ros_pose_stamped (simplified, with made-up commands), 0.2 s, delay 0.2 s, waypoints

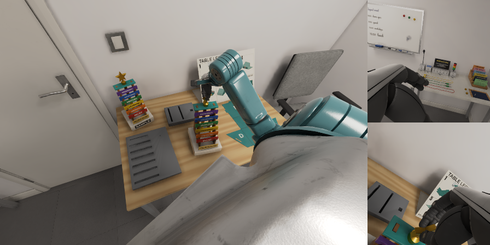R 377 -432 1082, 1 -1 -100, 78 -63 1, 6, tips 11 36 122, 22 51 122, 6 63 125. L 380 486 1344, 75 14 -64, 15 -99 -4, 96, tips 15 12 123, 21 -106 124, 4 -106 125. Base. Head -42 51. Camera 89 -49 1480, 47 -42 -77, -67 -75 0
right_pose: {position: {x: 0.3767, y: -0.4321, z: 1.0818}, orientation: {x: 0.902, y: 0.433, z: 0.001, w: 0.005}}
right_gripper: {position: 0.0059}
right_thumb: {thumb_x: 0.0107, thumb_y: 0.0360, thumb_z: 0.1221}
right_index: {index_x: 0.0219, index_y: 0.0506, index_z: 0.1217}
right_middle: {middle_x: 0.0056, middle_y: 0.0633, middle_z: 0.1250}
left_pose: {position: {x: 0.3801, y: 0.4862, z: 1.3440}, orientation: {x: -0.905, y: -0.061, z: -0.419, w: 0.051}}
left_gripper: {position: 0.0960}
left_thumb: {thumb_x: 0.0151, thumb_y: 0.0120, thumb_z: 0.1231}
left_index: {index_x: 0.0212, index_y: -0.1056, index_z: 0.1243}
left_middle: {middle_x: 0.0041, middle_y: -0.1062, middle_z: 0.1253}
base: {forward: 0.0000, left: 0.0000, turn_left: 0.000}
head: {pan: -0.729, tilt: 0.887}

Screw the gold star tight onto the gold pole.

right_pose: {position: {x: 0.3793, y: -0.4345, z: 1.0760}, orientation: {x: 0.952, y: 0.306, z: -0.001, w: 0.001}}
right_gripper: {position: 0.0000}
right_thumb: {thumb_x: 0.0257, thumb_y: 0.0720, thumb_z: 0.1022}
right_index: {index_x: 0.0194, index_y: 0.0367, index_z: 0.1146}
right_middle: {middle_x: 0.0049, middle_y: 0.0470, middle_z: 0.1180}
left_pose: {position: {x: 0.3815, y: 0.4844, z: 1.3440}, orientation: {x: -0.905, y: -0.061, z: -0.418, w: 0.051}}
base: {forward: -0.0001, left: -0.0001, turn_left: 0.000}
